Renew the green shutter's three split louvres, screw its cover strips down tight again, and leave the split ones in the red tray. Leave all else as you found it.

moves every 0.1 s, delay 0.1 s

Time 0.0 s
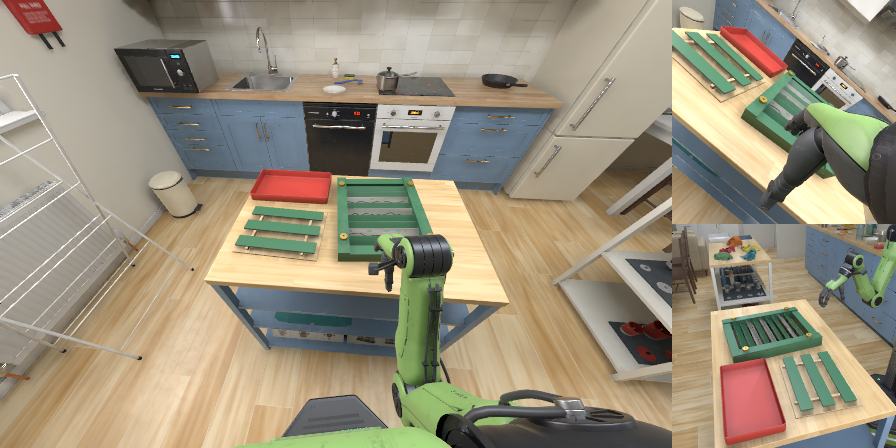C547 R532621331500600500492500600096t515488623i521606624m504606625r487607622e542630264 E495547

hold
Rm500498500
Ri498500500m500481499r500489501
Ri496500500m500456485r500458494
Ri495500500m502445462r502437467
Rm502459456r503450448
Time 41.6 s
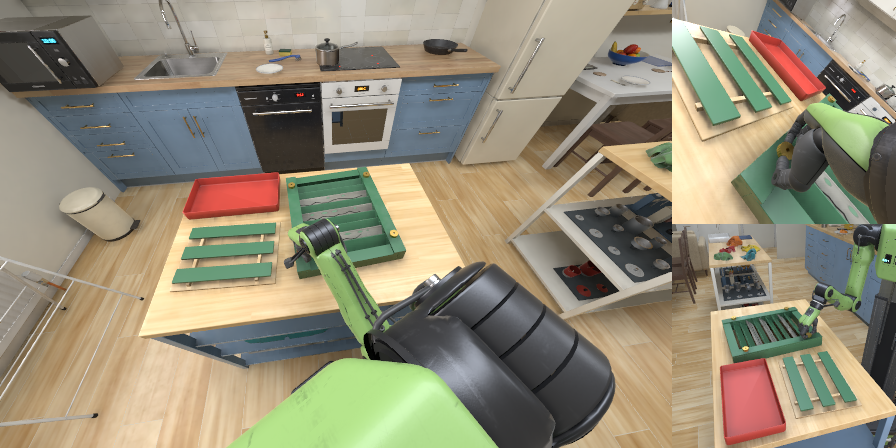C552 R475645341500600500445500583010t517529606i518564608m506544571r490541564e528632271 E465552

Rt497506498i504494498
Rt496507498i504494498
Rt496507499i504493498
Rt496508498i503493498
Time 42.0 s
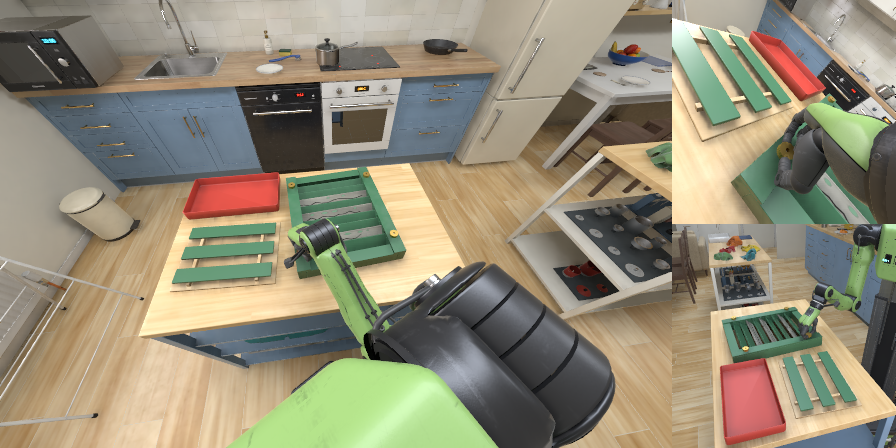C552 R475645341500600500445500583009t513530606i522563608m506544571r490541564e528632271 E465552

Rt497508498i503493498
Rt498508498i501493498
Rt497502500i502499500
Rt496499500i503502500
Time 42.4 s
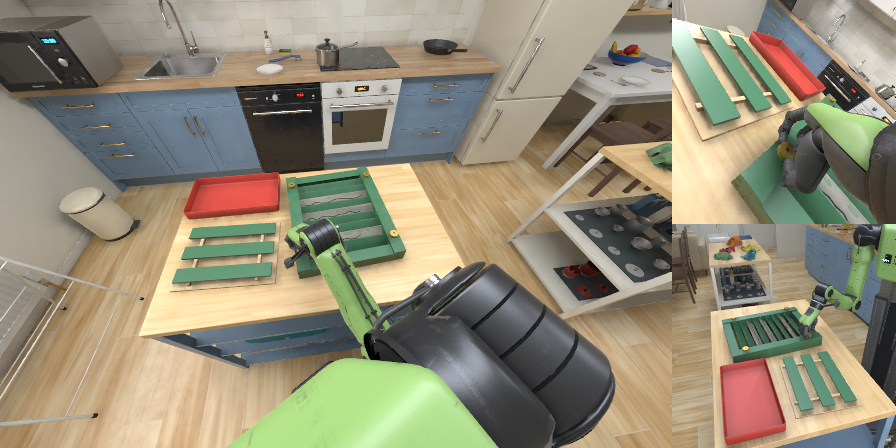C552 R475645341500600500445500583005t506533607i528560608m506544571r490541564e529632271 E465552

Rt496497500i503504500
Rt500497500i500504500
Rt506496500i495505500
Rt511496500i490505500
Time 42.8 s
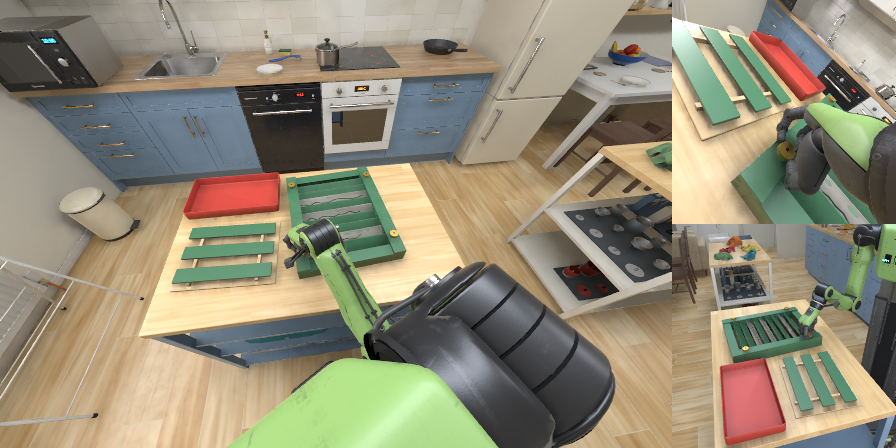C552 R475645341500600500445500583009t504530607i530564609m506544571r490541564e529631271 E465552

Rt512497500i489504500
Rt509499499i493500499
Rt504503499i497496499
Rt502506498i500492498
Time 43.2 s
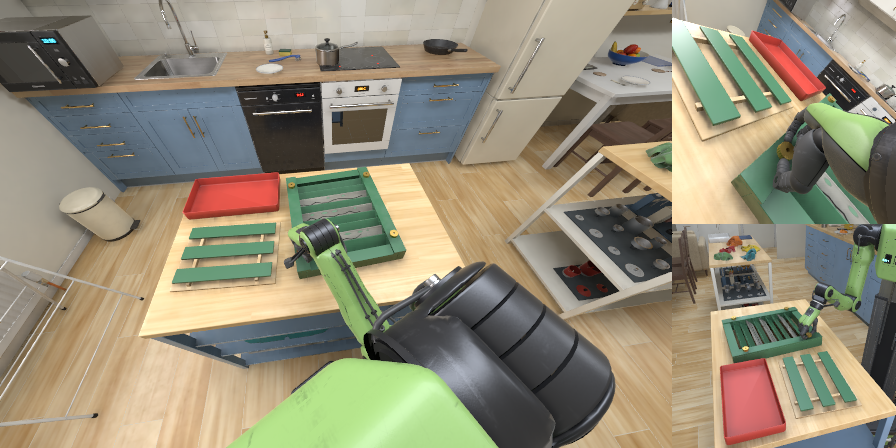C552 R475645341500600500445500583014t517527606i518568608m506544571r490541564e529631271 E465552

Rt500507499i500492499
Rt499506499i501494499
Rt498506499i502494498
Rt497506498i503494498
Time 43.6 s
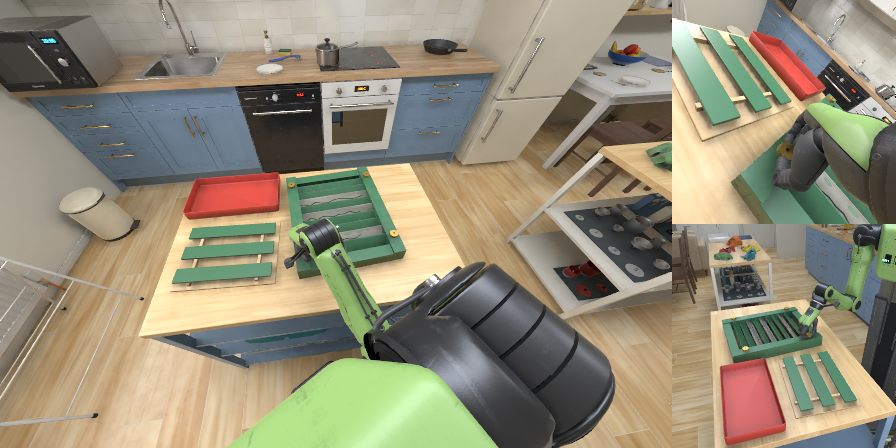C552 R475645341500600500445500583010t517529607i518564608m506544571r490541564e529631271 E465552

Rt496506498i504494498
Rt496507498i504493498
Rt496507498i504493498
Rt497508498i503493498
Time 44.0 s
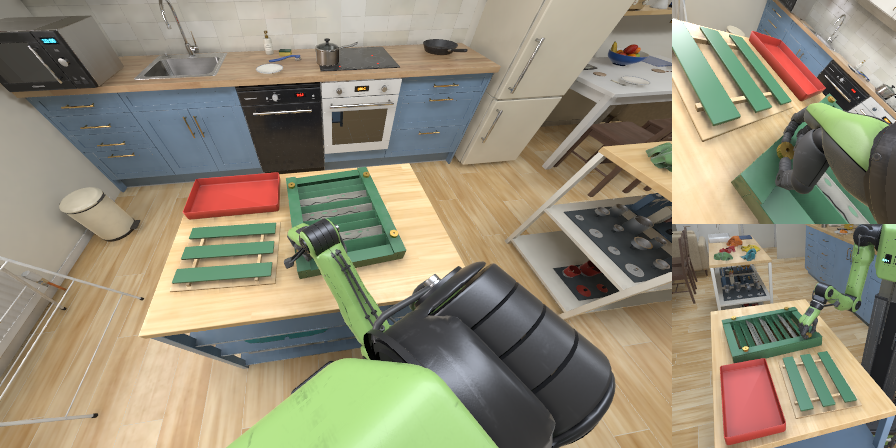C552 R475645341500600500445500583008t511530607i524563608m506544571r490541564e529632271 E465552

Rt498508498i502493498
hold
Rt496500500i502501500
Rt496497500i503504500
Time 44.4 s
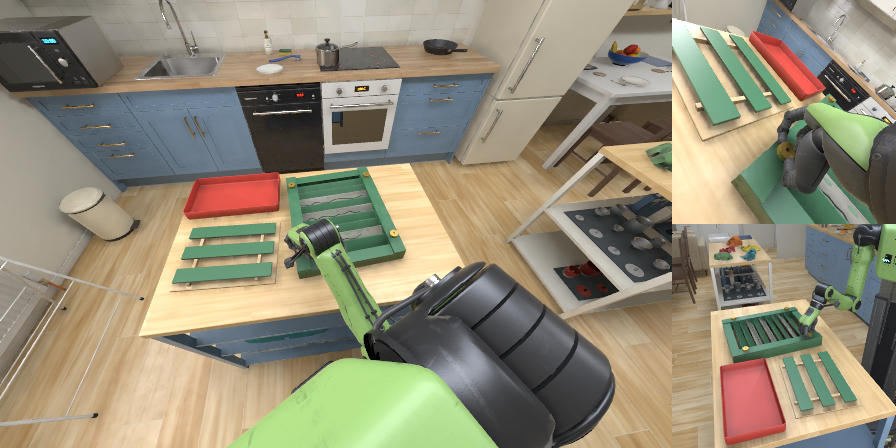C552 R475645341500600500445500583004t507533606i529560608m506544571r490541564e529632271 E465552

Rt498497500i502504500
Rt503496500i497505500
Rt509496500i492505500
Rt512497500i488504500
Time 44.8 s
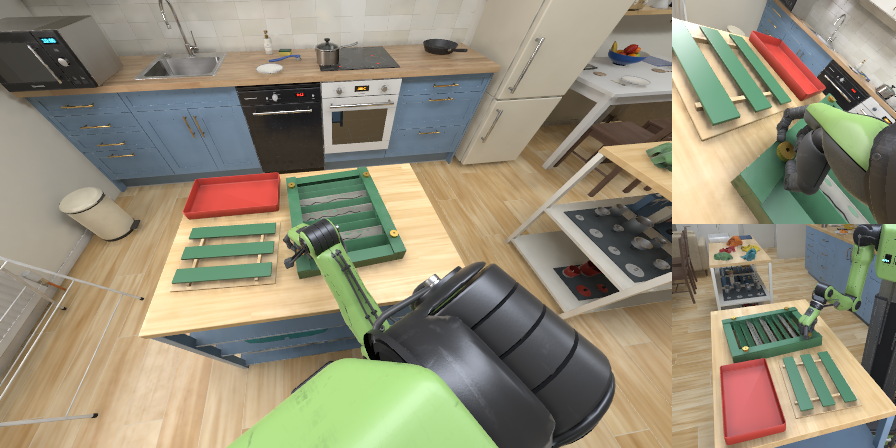C552 R475645341500600500445500583011t506529606i529565608m506544571r490541564e529631271 E465552

Rt510499500
Rt506502499i495498499
Rt502505499i499494499
Rt501507498i500491498
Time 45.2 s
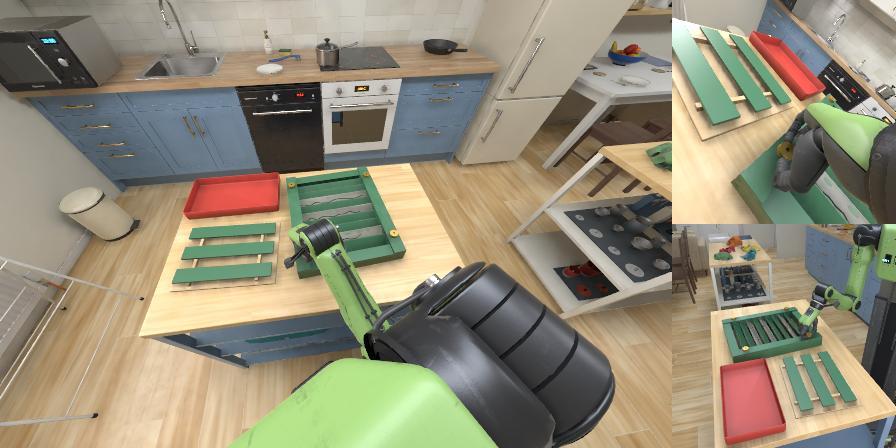C552 R475645341500600500445500583013t517528606i518567608m506544571r490541564e529631271 E465552

Rt499506499
Rt498505499i501494498
Rt497506498i503494498
Rt497506498i504494498
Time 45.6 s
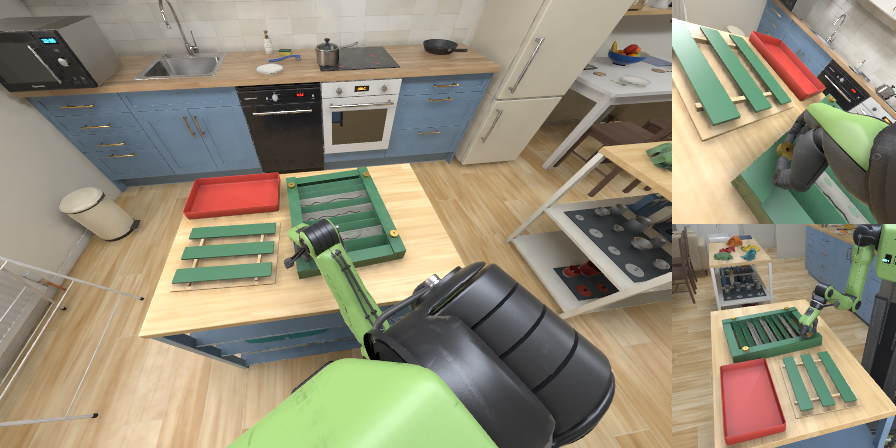C552 R475645341500600500445500583010t516529607i518564608m506544571r490541564e529632271 E465552

Rt496507498i504493498
Rt496507498i504493498
Rt496508498i503493498
Rt497508498i502493498
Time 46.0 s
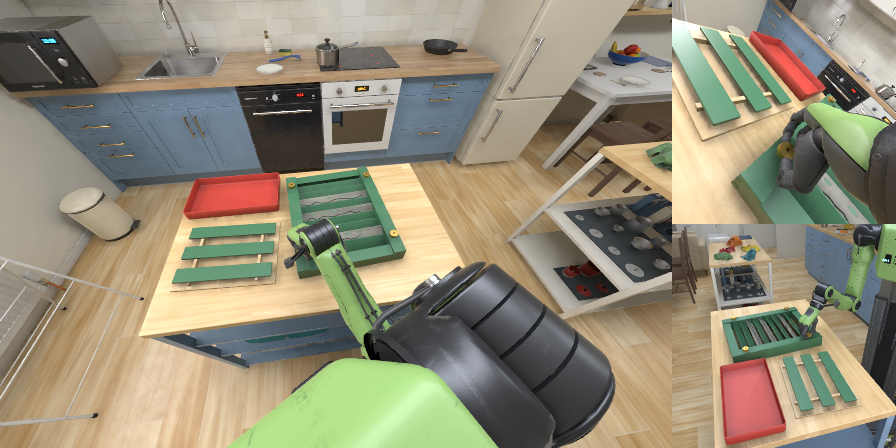C552 R475645341500600500445500583008t510531606i524562608m506544571r490541564e529632271 E465552

Rt499508498i501493498
Rt497501500i503499500
Rt496498500i503503500
Ri503504500
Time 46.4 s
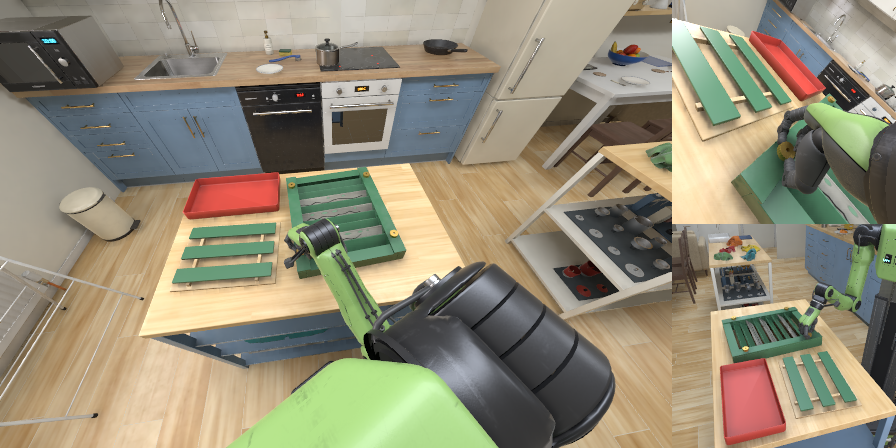C552 R475645341500600500445500583005t506532607i529560608m506544571r490541564e529632271 E465552

Rt501497500i499505500
Rt507496500i494505500
Rt511496500i489505500
Rt511497500i489503500
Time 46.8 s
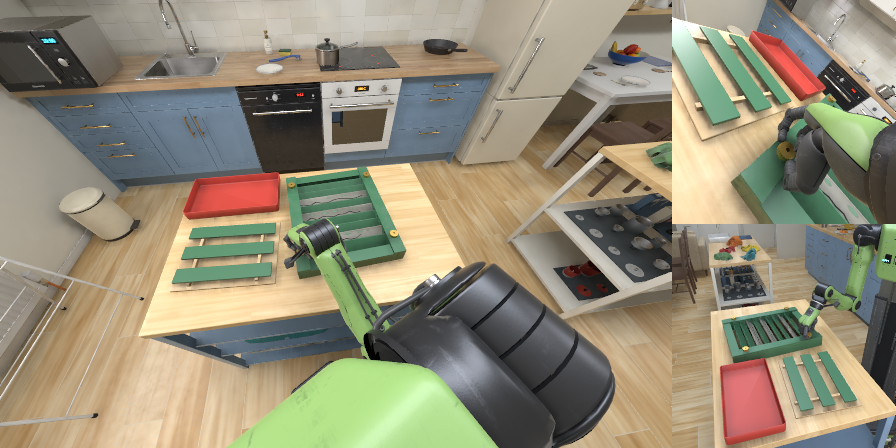C552 R475645341500600500445500583012t508528607i526567608m506544571r490541564e529631271 E465552

Rt507500499i493499499
Rt504504499i498495499
Rt501507498i500492498
Rt500507499i501492499
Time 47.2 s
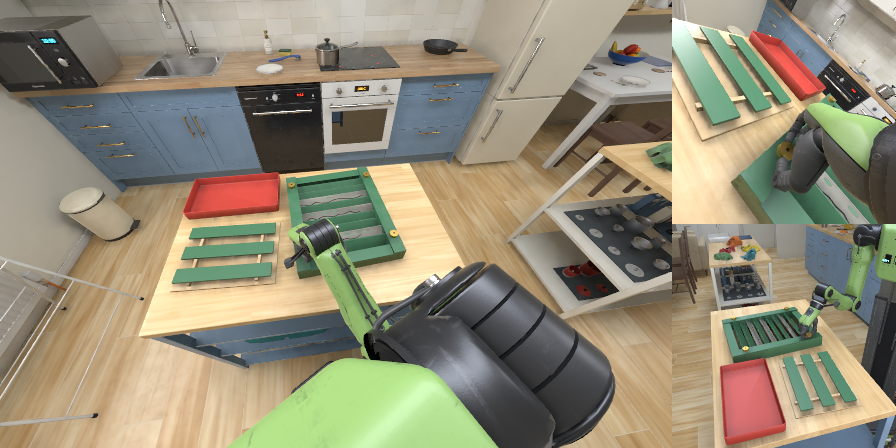C552 R475645341500600500445500583012t517528606i518565608m506544571r490541564e529631271 E465552

Rt499506499
Rt498505499i502494498
Rt497506498i503494497
Rt496506498i504494498
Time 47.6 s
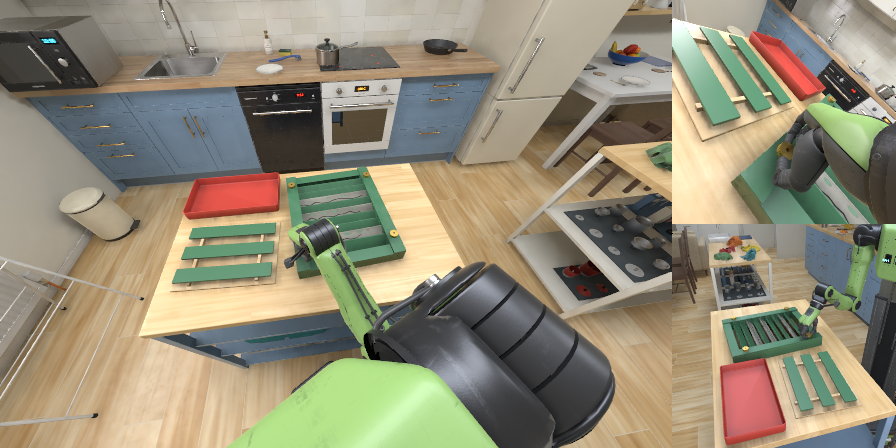C552 R475645341500600500445500583010t516530607i519564608m506544571r490541564e529631271 E465552

Rt496507498i505493498
Rt496508498i504493498
Rt497508498i503493498
Rt498508498i501493498
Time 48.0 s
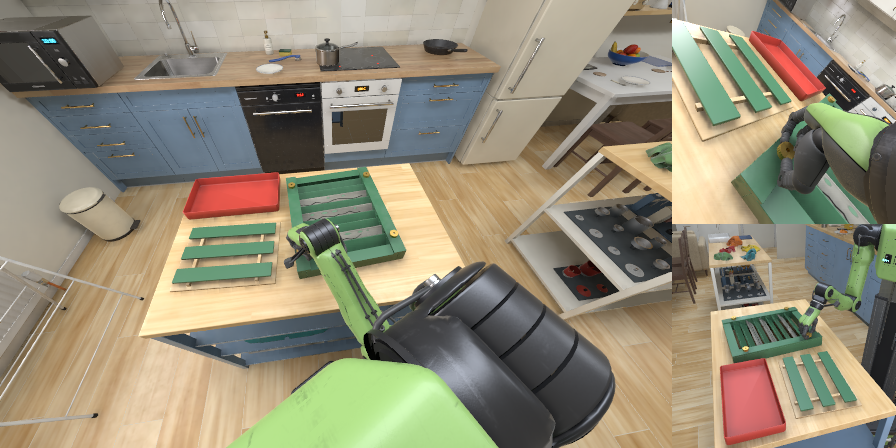C552 R475645341500600500445500583007t509531606i526562608m506544571r490541564e529632271 E465552

Rt497502500i502498500
Rt497499500i503501500
Rt496497500i503504500
Rt499497500i501504500
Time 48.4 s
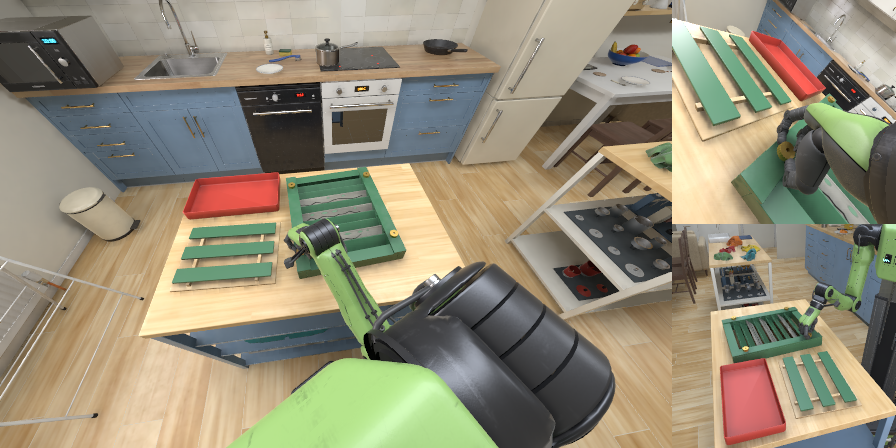C552 R475645341500600500445500583006t505532607i530561608m506544571r490541564e529631271 E465552

Rt504497500i496505500
Rt511497500i491505500
Rt513497500i489504500
Rt509499499i491501499
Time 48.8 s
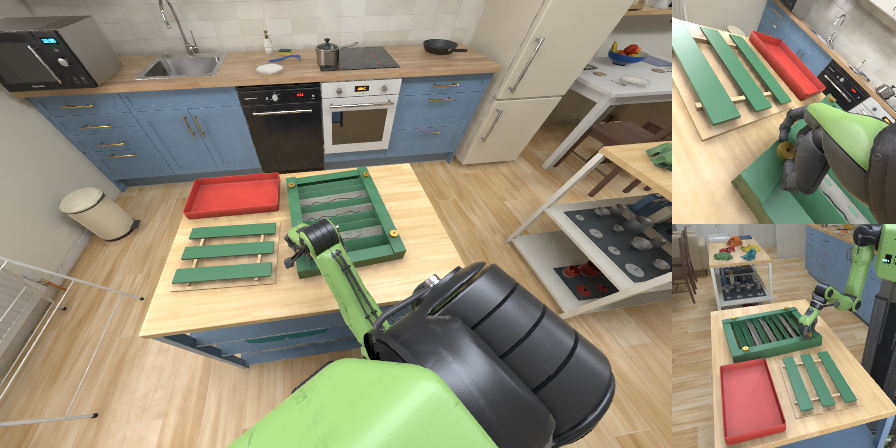C552 R475645341500600500445500583013t511528607i524567608m506544571r490541564e529631271 E465552

Rt505502499i496497499
Rt501505499i499493499
Rt500507499i500492499
Rt499506499i501493499
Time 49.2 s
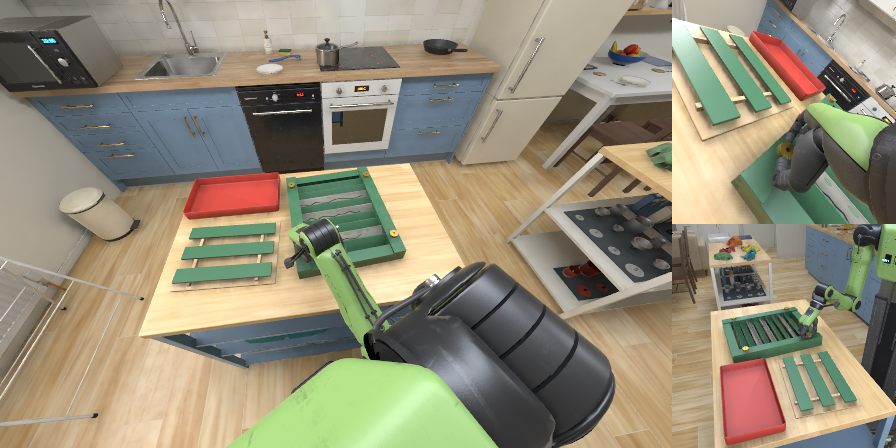C552 R475645341500600500445500583011t518529606i518565608m506544571r490541564e529631271 E465552

Rt498506499i502494498
Rt497506498i503494498
Rt497506498i504494498
Rt496507498i504493498
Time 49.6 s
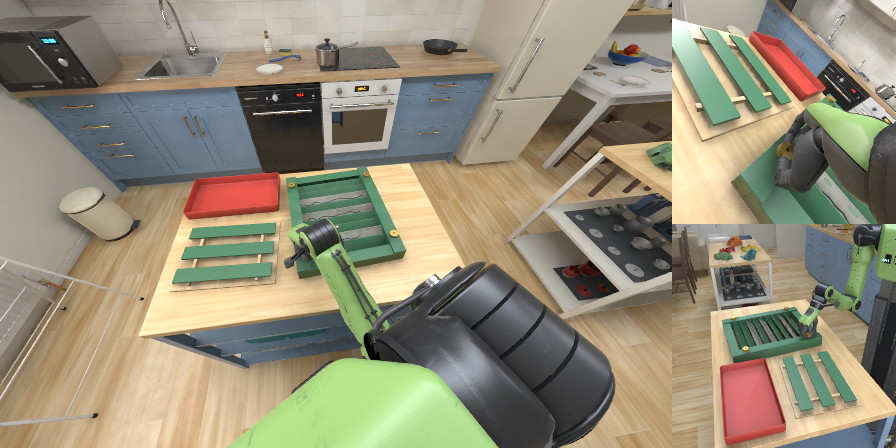C552 R475645341500600500445500583010t515530607i520564609m506544571r490541564e529631271 E465552

Rt496507498i504493497
Rt497508498i503493497
Rt498508498i502493498
Rt499508498
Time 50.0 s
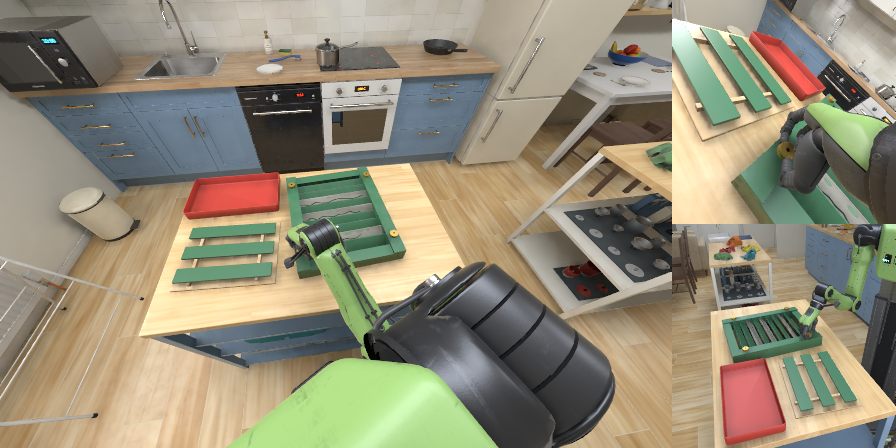C552 R475645341500600500445500583006t509532606i527561608m506544571r490541564e529632271 E465552

Rt497501500i502500500
Rt496498500i503503500
Rt497497500i503504500
Rt502496500i499505500
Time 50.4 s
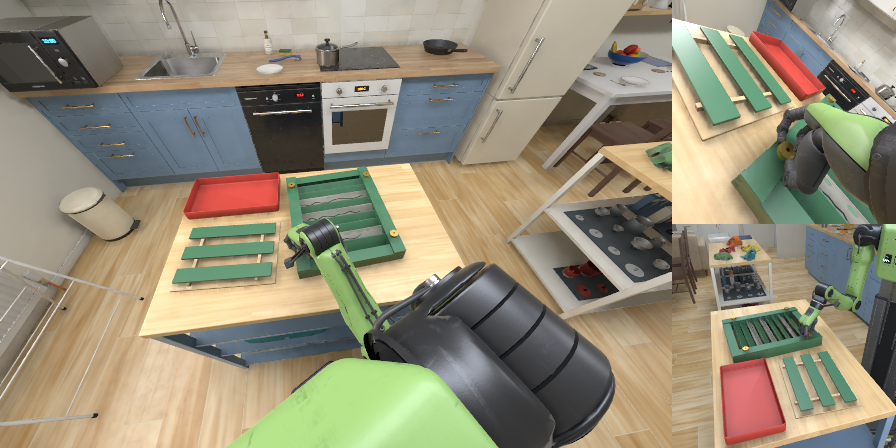C552 R475645341500600500445500583007t504532606i530562608m506544571r490541564e529631271 E465552

Rt508496500i493505500
Rt512496500i488505500
Rt511498500i490502500
Rt506501499i494498499
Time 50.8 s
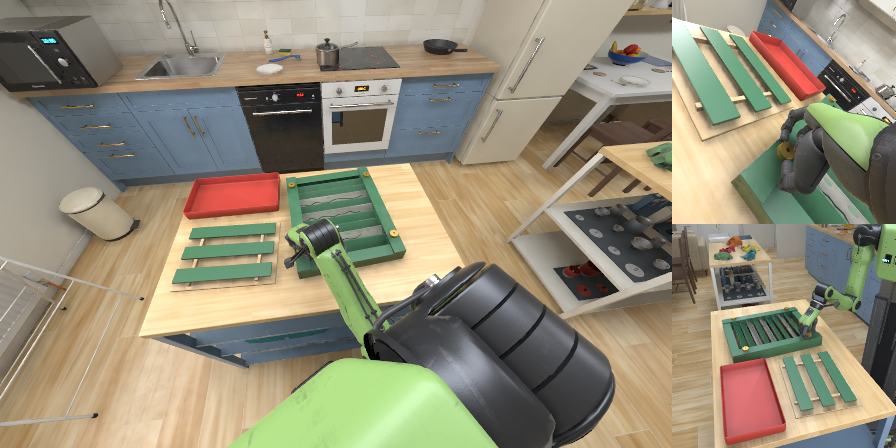C552 R475645341500600500445500583015t514527607i522568608m506544571r490541564e529632271 E465552

Rt502505499i498494499
Rt501507498i500492498
Rt499506499i500493499
Ri502494499
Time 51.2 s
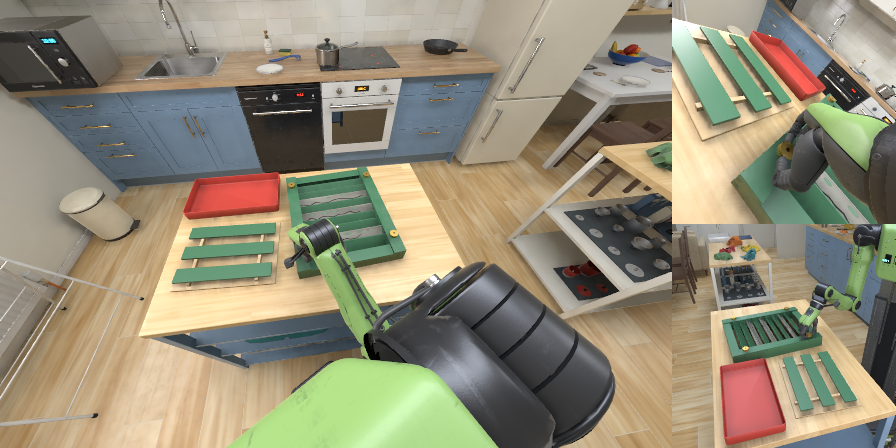C552 R475645341500600500445500583011t517529606i518564608m506544571r490541564e529631271 E465552

Rt498506498
Rt497506498i504494498
Rt496507498i504494497
Rt496507498i504493497
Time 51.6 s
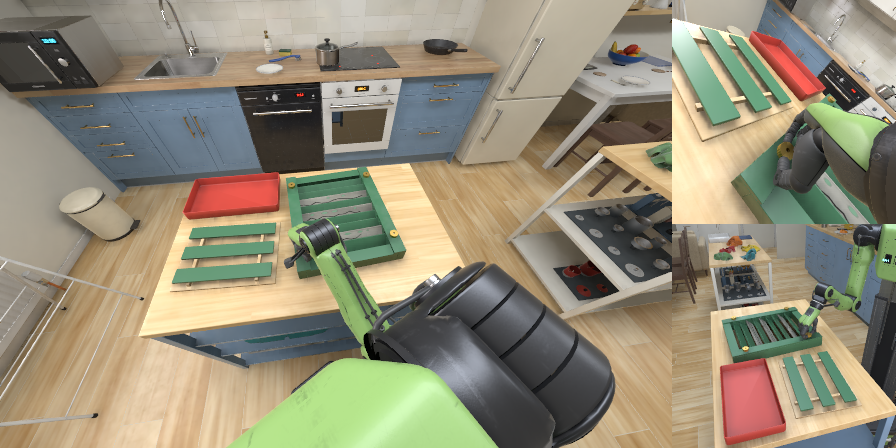C552 R475645341500600500445500583010t514530606i521564609m506544571r490541564e529632271 E465552

Rt496508498i503493498
Rt497508498i502493498
Ri501493498
Rt497502500i502499500
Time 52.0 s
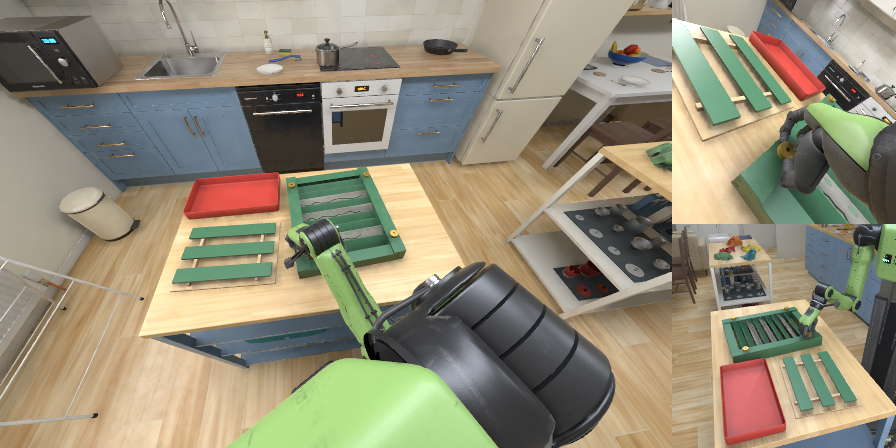C552 R475645341500600500445500583006t508532606i527561608m506544571r490541564e529632271 E465552

Rt496499500i503502500
Rt496497500i503504500
Rt500497500i500504500
Rt506496500i495505500
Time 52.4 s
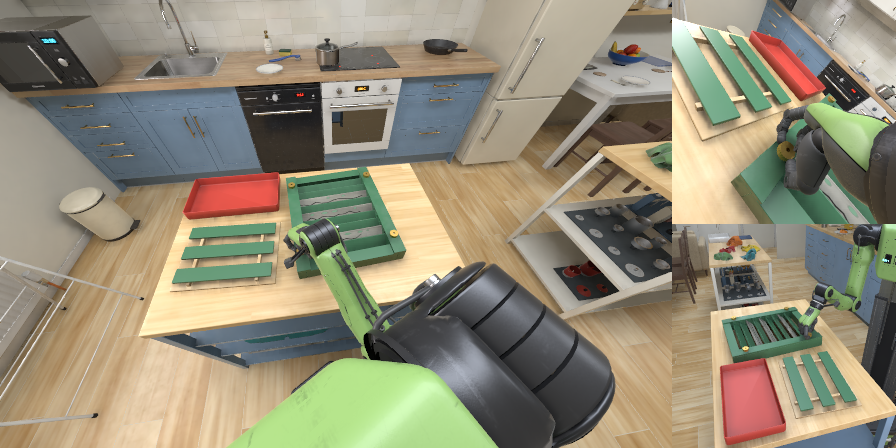C552 R475645341500600500445500583008t503531606i531563608m506544571r490541564e529631271 E465552

Rt511496500i490505500
Rt512497500i489504500
Rt508500500i492500500
Rt504503499i497496499
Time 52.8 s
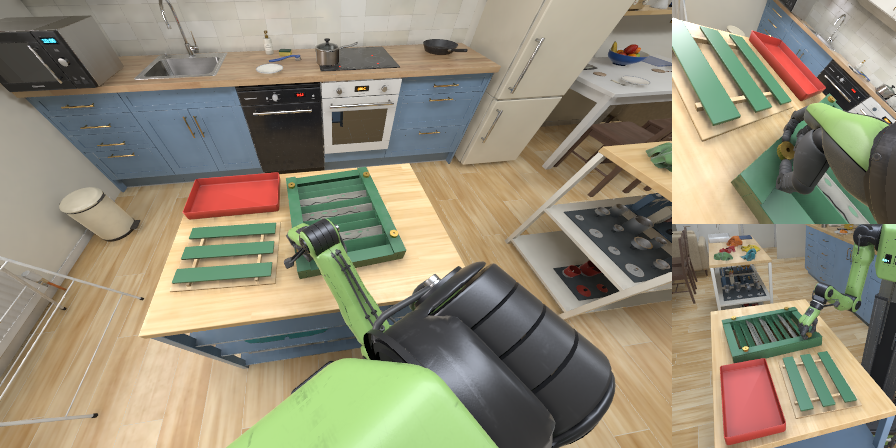C552 R475645341500600500445500583015t515527607i520569608m506544571r490541564e529631271 E465552

Rt502506498i500492498
Rt501507498i501492498
Rt499506499
Rt498506499i502494499
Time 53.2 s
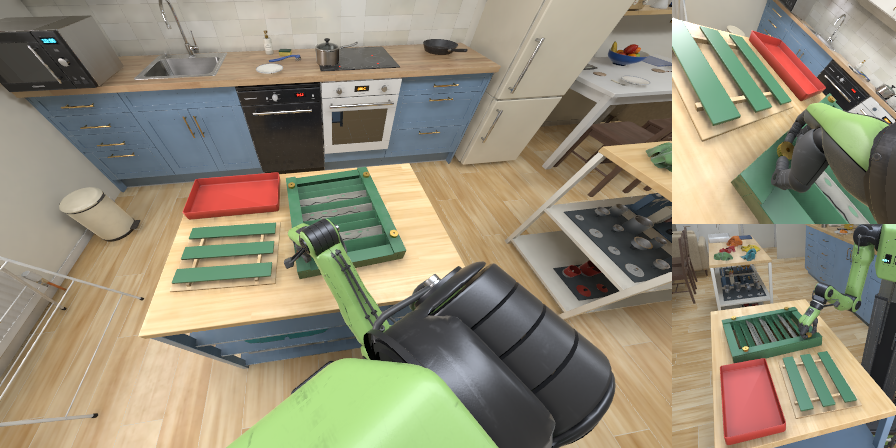C552 R475645341500600500445500583010t518529606i518564608m506544571r490541564e529631271 E465552

Rt497506498i503494498
Rt496506498i504494498
Rt496507498i504493498
Rt496507498i503493498
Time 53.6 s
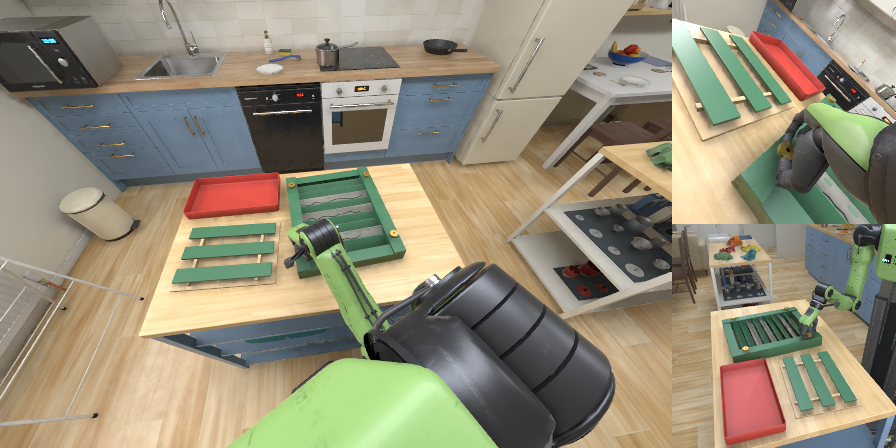C552 R475645341500600500445500583009t513530607i522564608m506544571r490541564e529632271 E465552

Rt497508498i503493498
Rt498508498i501493498
hold
Rt497500500i503501500
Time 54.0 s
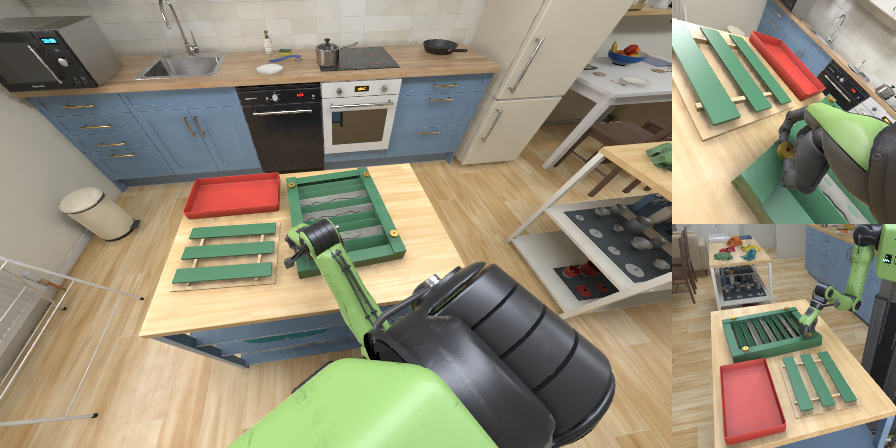C552 R475645341500600500445500583005t507532606i528560608m506544571r490541564e529632271 E465552

Rt496497500i504503500
Rt498497500i503504500
Rt503497500i497505500
Rt509497500i492505500
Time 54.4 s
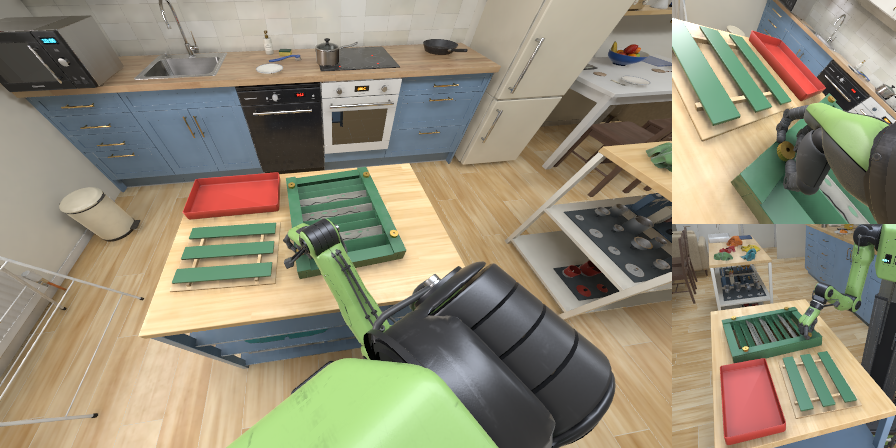C552 R475645341500600500445500583009t504530606i531564608m506544571r490541564e529631271 E465552

Rt512497500i488504500
Rt510498500
Rt506501499i495498499
Rt502505499i499493499
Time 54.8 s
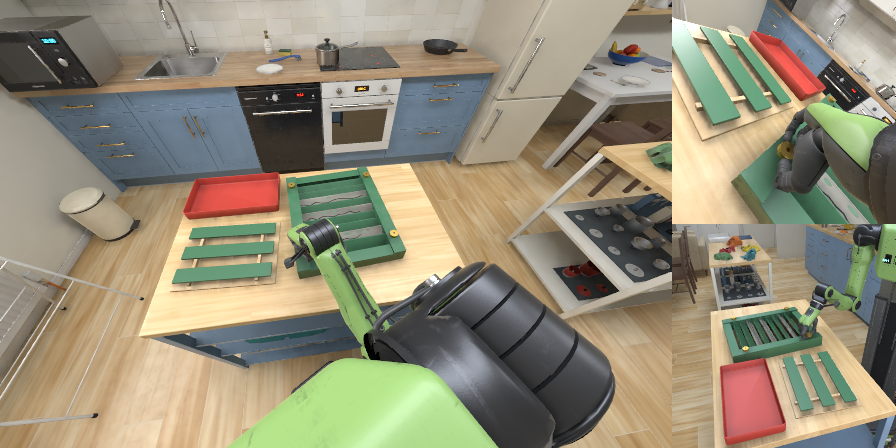C552 R475645341500600500445500583015t517527607i519568608m506544571r490541564e528631271 E465552

Rt500507498i500491498
hold
Rt498506499i501494498
Rt497506499i503494498
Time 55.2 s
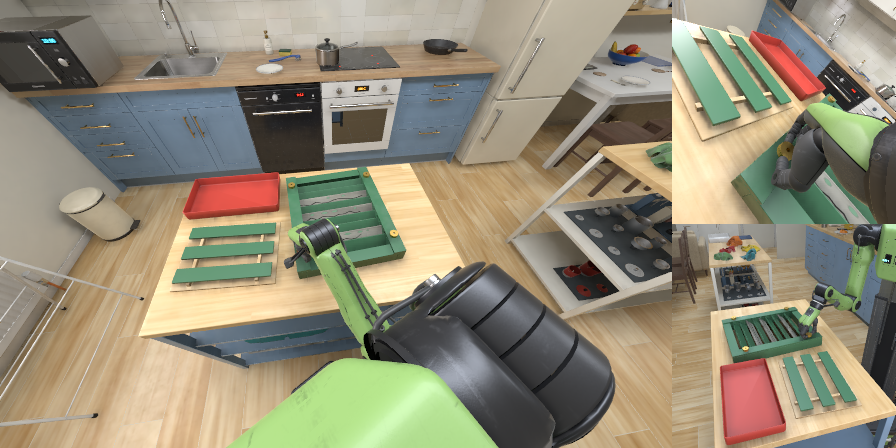C552 R475645341500600500445500583010t517529606i518564608m506544571r490541564e529631271 E465552

Rt496506498i504494498
Rt496507498i504493498
Rt496507498i504493498
Rt496508498i503493498
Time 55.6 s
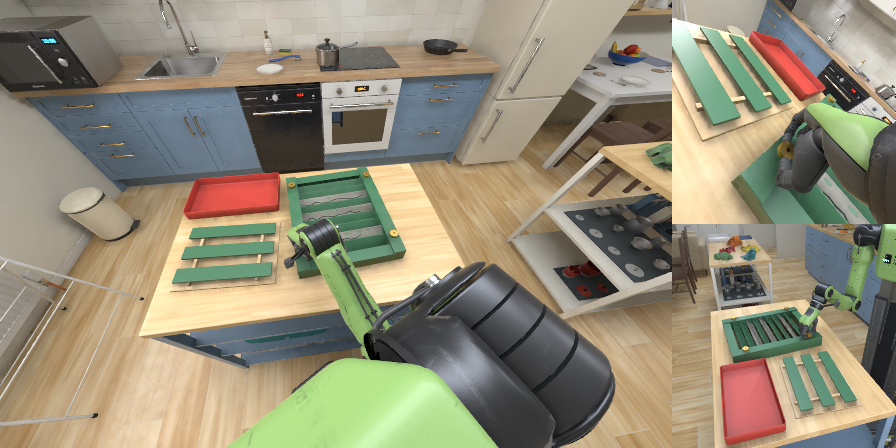C552 R475645341500600500445500583009t512530607i523563608m506544571r490541564e529632271 E465552

Rt497508498i502493498
Rt499508498i501493498
Rt497501500i502499500
Rt496498500i503502500
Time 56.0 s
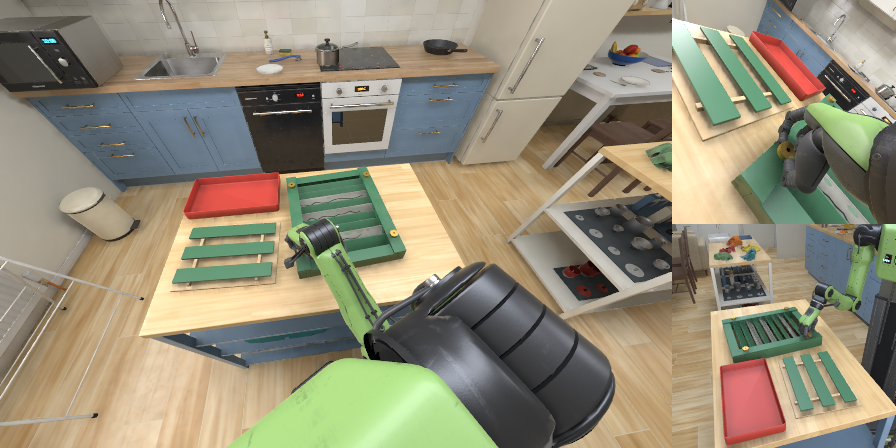C552 R475645341500600500445500583005t507533607i528560608m506544571r490541564e529632271 E465552

Ri503504500
Rt501497499i500505499
Rt507496500i494505500
Rt511496500i489505500
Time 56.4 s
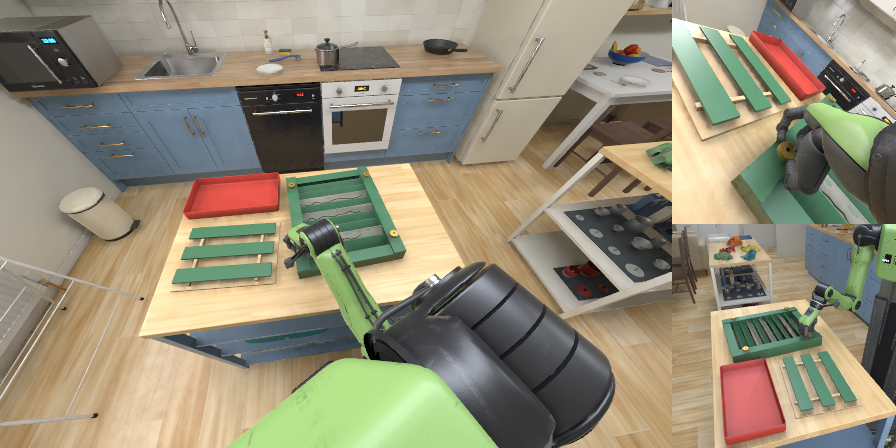C552 R475645341500600500445500583010t505530606i530565608m506544571r490541564e529631271 E465552

Rt512497500i489503500
Rt507500499i493499499
Rt503504499i497495499
Rt501507499i500492499
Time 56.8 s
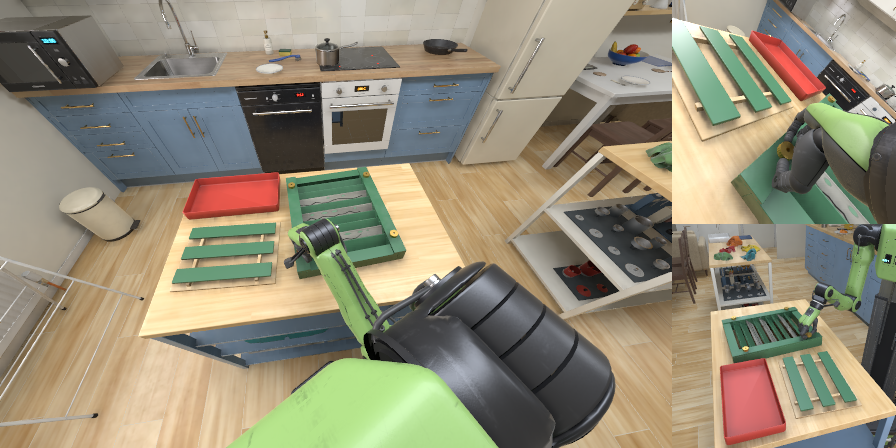C552 R475645341500600500445500583014t517527606i518567608m506544571r490541564e529631271 E465552

Rt499507499i501492499
hold
Rt498506499i502494498
Rt497506498i503494497
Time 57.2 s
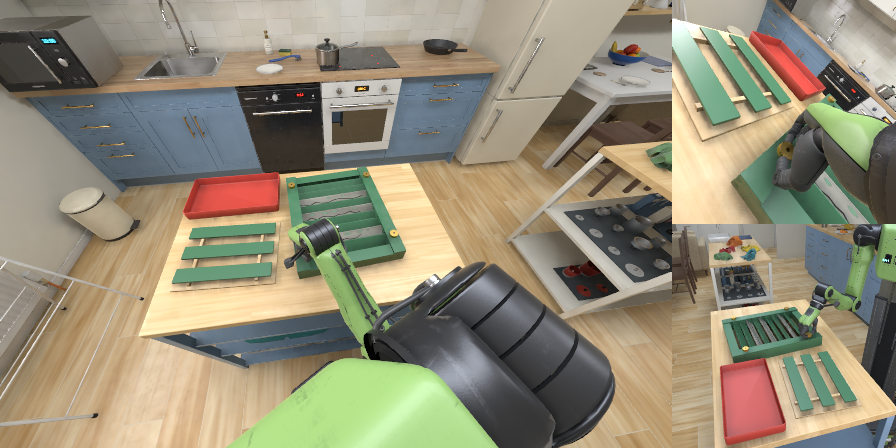C552 R475645341500600500445500583010t516529607i518564609m506544571r490541564e529631271 E465552

Rt496506498i504494498
Rt496507498i504493498
Rt496508498i504493498
Rt497508498i503492498
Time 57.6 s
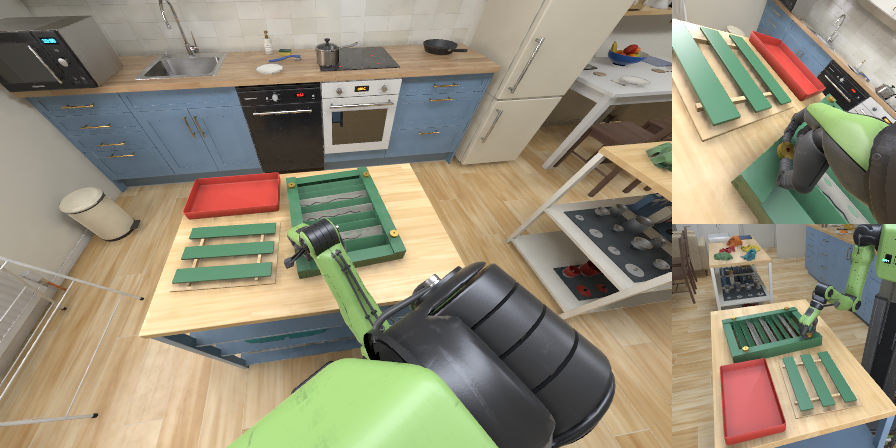C552 R475645341500600500445500583008t511530607i523563609m506544571r490541564e529632271 E465552

Rt498508498i502493498
Rt498502500i503498500
Rt497499500i503501500
Rt496497500i503504500
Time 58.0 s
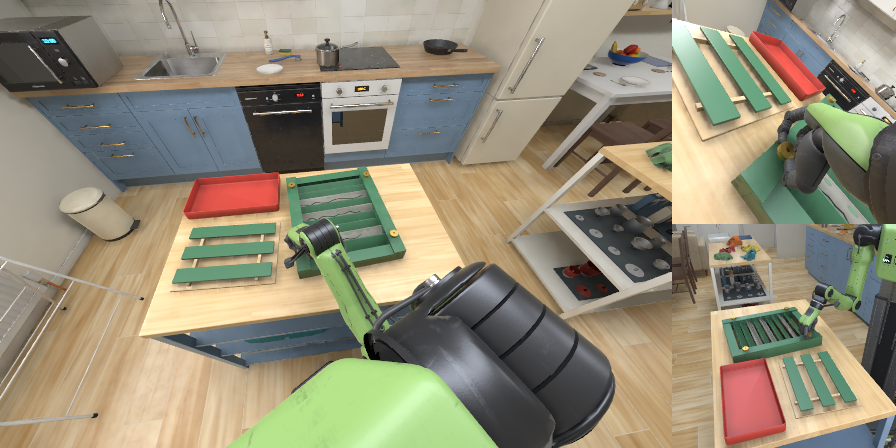C552 R475645341500600500445500583005t506533607i529560609m506544571r490541564e529632271 E465552

Rt499497499i501504499
Rt504497500i496505500
Rt510497500i491505500
Rt512497500i488504500
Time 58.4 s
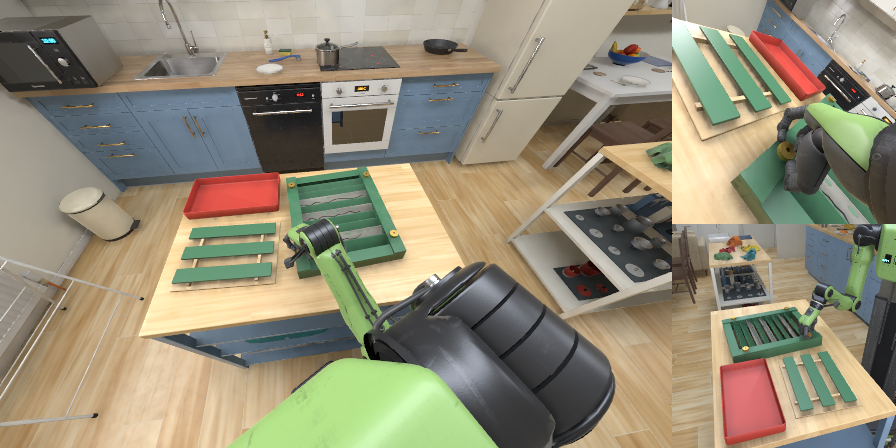C552 R475645341500600500445500583011t507529606i528566608m506544571r490541564e529631271 E465552

Rt509499500i491501500
Rt505502499i496497499
Rt502505499i500493499
Rt501507498i501492498
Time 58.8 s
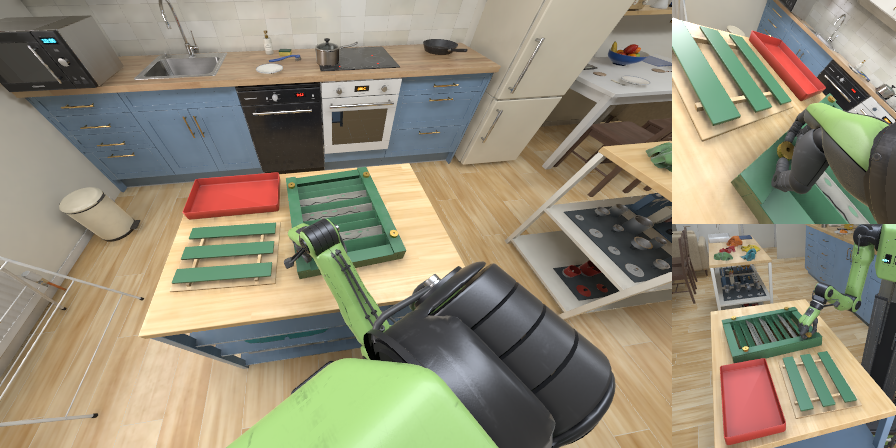C552 R475645341500600500445500583013t517528606i518566608m506544571r490541564e529631271 E465552

Rt499506499
Rt498506499i501494498
Rt497506498i502494498
Rt497506498i504494498
